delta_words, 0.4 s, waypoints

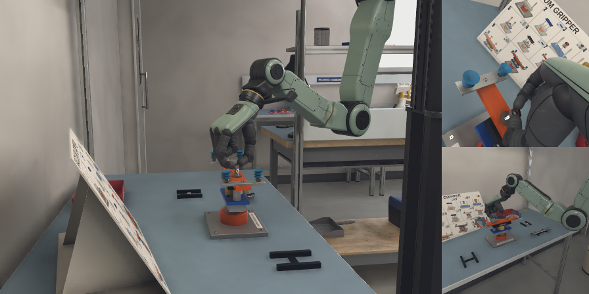R 32 227 1033, 0 100 -1, -79 -1 -61, 4, tips 22 39 128, 24 70 131, 8 54 76, -13 52 68. Base. Camera 389, 0 17 99, 100 1 0

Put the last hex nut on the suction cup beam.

R down 9 tipaway 0 close 4t502507498i502492496m500500500r499500499 B500500500
